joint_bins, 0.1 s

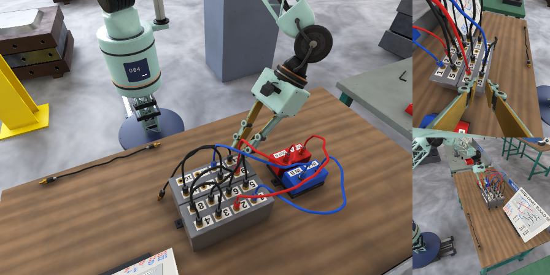R joints -21 57 70 -35 67 123, 955 164 148, 5 -55 -84, -99 -10 1, 27. Torso joints 153. Base. Camera 1355 -116 721, -63 26 -73, 41 91 -3

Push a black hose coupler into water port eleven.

132 120 142 135 108 104 43 128 128 128 128
